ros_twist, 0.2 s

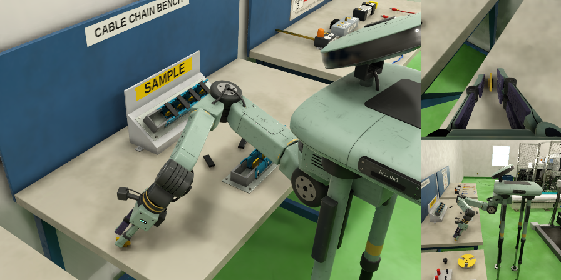R 521 411 33, 44 37 -82, 64 -77 0, 24. Base. Camera -277 866 930, 60 -57 -56, -69 -72 0

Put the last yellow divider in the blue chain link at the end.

twist: {linear: {x: 0.001, y: 0.001, z: 0.002}, angular: {x: 0.00, y: 0.00, z: 0.00}}
gripper: {position: 0.000}
cmd_vel: {linear: {x: 0.000, y: 0.000}, angular: {z: 0.00}}
